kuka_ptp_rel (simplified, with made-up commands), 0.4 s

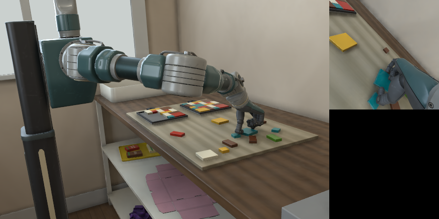R joints 81 62 -97 99 61 -44 37, 591 -247 16, 0 0 -100, 98 22 0, 30, tips 16 15 108, 16 78 108, 6 43 74, -10 40 66, -21 39 59. Torso joints 640. Base. Camera -97 -1101 400, 38 89 -25, 91 -41 -7

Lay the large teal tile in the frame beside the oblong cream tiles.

PTP_REL {A1 -0.05, A2 -0.02, A3 0.04, A4 -0.04, A5 0.01, A6 0.01, A7 -0.03}
GRIP(13.3)
SET_thumb({thumb_x 0.1, thumb_y 4.9, thumb_z -0.2})
SET_index({index_x 0.8, index_y -6.2, index_z -1.2})
SET_middle({middle_x 0.0, middle_y 0.0, middle_z -3.1})
SET_ring({ring_x 0.1, ring_y -0.4, ring_z -2.7})
SET_little({little_x -0.1, little_y 0.4, little_z -1.5})
